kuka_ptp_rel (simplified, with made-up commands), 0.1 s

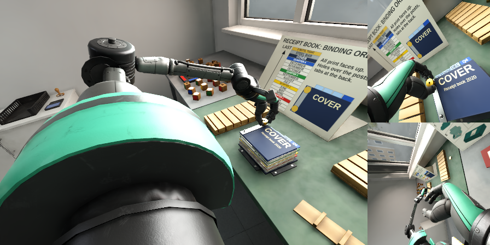R joints 114 86 -97 122 -14 45 -124, 424 -123 1136, -28 93 25, 70 38 -60, 19, tips 15 30 124, 24 64 125, 6 64 125, -10 40 66, -22 39 59. L joints 43 104 -51 110 78 -35 27, 466 482 842, -1 1 -100, -99 -11 1, 17, tips 18 -31 124, 24 -62 125, 6 -65 125, -10 -41 57, -21 -40 52. Torso joints 191. Base. Head 73 34. Camera 110 83 1250, 13 79 -60, 94 -30 -18

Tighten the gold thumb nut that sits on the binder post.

R: GRIP(19.0)
L: PTP_REL {A1 1.70, A2 -1.14, A3 -1.13, A4 -2.99, A5 10.32, A6 -1.13, A7 -16.12}
L: GRIP(1.7)
L: SET_ring({ring_x 0.3, ring_y -1.8, ring_z -0.8})
